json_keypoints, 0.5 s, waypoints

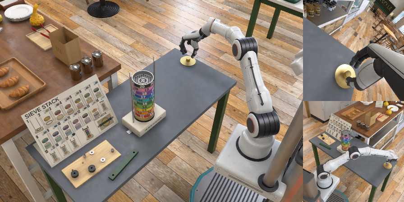R 680 -503 73, 0 1 -100, 98 -19 0, 46, tips 21 33 177, 34 100 178, 9 100 178, -14 57 94, -30 56 85. Base. Camera 7 1006 1303, 38 -59 -72, -84 -54 0
{"arm": {"points": [679.3, -503.7, 193.3, 647.4, -496.4, 73.2, 712.1, -508.9, 73.4], "thumb": [21.5, 33.1, 176.6], "index": [33.5, 100.5, 178.1], "middle": [9.0, 100.3, 177.8], "ring": [-14.0, 57.2, 93.9], "little": [-30.2, 55.6, 84.8]}, "base": [0.0, 0.0, 0.000]}

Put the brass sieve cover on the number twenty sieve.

{"arm": {"points": [679.5, -504.2, 177.3, 650.2, -497.8, 57.4, 708.7, -509.4, 57.3], "thumb": [21.5, 39.1, 176.6], "index": [33.5, 94.5, 178.1], "middle": [9.0, 95.3, 177.8], "ring": [-14.0, 57.2, 94.0], "little": [-29.9, 55.6, 84.9]}, "base": [0.0, 0.3, 0.000]}
